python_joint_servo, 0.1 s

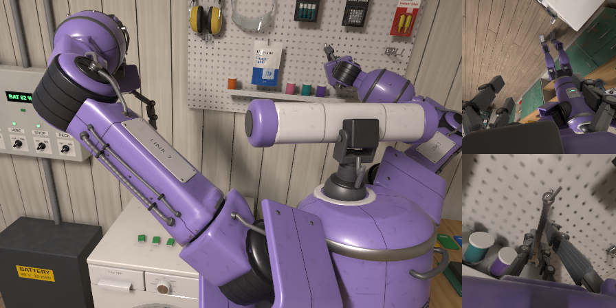R joints 134 118 -101 111 -149 68 44, 508 -640 686, 70 -71 -6, -63 -66 42, 13. L joints 136 60 -107 68 -42 115 -146, 499 197 560, -34 0 -94, 0 -100 0, 128. Torso joints 537. Camera -205 458 845, 69 -59 -41, -63 -78 6
right.servo_j([2.335, 2.066, -1.764, 1.935, -2.601, 1.184, 0.770])
right.gripper.move(0.013)
left.servo_j([2.373, 1.051, -1.873, 1.192, -0.741, 2.011, -2.543])
left.gripper.move(0.128)
torso.move(0.537)

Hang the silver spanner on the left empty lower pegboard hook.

right.servo_j([2.300, 2.066, -1.806, 1.928, -2.729, 1.108, 0.912])
right.gripper.move(0.000)
